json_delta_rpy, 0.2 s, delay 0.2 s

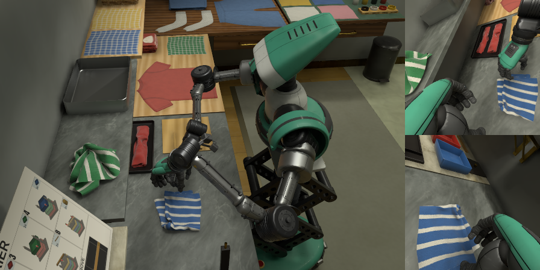R 448 112 115, 1 1 -100, 71 71 1, 40, tips 15 20 124, 21 74 126, 4 74 125, -13 75 122, -27 77 109. L 476 295 309, -8 9 -99, -69 71 12, 45, tips 15 -17 124, 21 -77 125, 4 -77 125, -13 -77 122, -28 -79 110. Base. Camera 440 1083 1210, -6 -75 -66, -100 8 0

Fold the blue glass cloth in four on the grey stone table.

{"right": {"position": {"x": -3.8, "y": -24.9, "z": 0.0}, "rotation": {"roll": -0.2, "pitch": 0.2, "yaw": -7.4}}}
